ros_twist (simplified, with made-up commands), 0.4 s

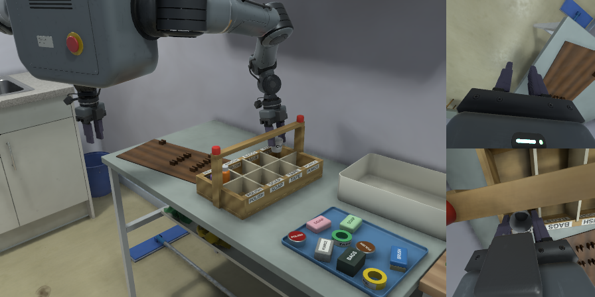R 568 -251 111, -7 -20 -98, -94 33 0, 45. L 234 310 147, -1 0 -100, 100 -2 -1, 34. Base. Camera -674 -751 666, 79 46 -40, 49 -87 -3

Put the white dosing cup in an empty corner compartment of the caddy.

right_twist: {linear: {x: -0.001, y: -0.001, z: -0.116}, angular: {x: 0.00, y: 0.00, z: 0.00}}
right_gripper: {position: 0.043}
left_twist: {linear: {x: 0.000, y: 0.000, z: 0.000}, angular: {x: 0.00, y: 0.00, z: 0.00}}
left_gripper: {position: 0.034}
cmd_vel: {linear: {x: 0.000, y: 0.000}, angular: {z: 0.000}}
